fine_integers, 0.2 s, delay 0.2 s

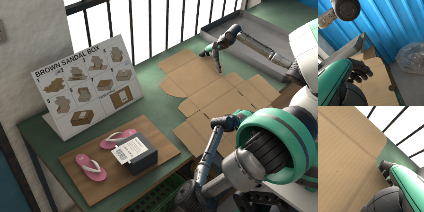R 641 -284 884, -14 -1 -99, 99 5 -14, 96, tips 54 -31 108, 23 81 105, 5 84 111, -13 78 106, -32 69 91. L 276 -122 834, -7 -40 -92, -4 92 -39, 70, tips 14 -4 125, 21 -89 125, 4 -89 125, -12 -90 122, -27 -91 108. Base. Camera -189 792 1867, 54 -48 -69, -66 -75 1
64082,-28430,88385,-21022,-22034,1525,9600,5399,-3138,10803,2349,8092,10523,480,8445,11122,-1344,7834,10625,-3212,6900,9136,27621,-12163,83407,418,-30041,6193,7013,1450,-400,12453,2081,-8911,12510,399,-8914,12516,-1243,-9003,12159,-2736,-9127,10846,0,0,0

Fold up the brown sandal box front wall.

64070,-28417,88614,-20983,-22003,1570,9600,2460,-3169,11360,2299,8163,10571,477,8431,11118,-1346,7821,10621,-3144,6961,9152,31553,-11833,86695,392,-31342,3719,7019,1437,-408,12397,2076,-8851,12549,402,-8893,12535,-1246,-8940,12159,-2748,-9087,10853,1,8,1
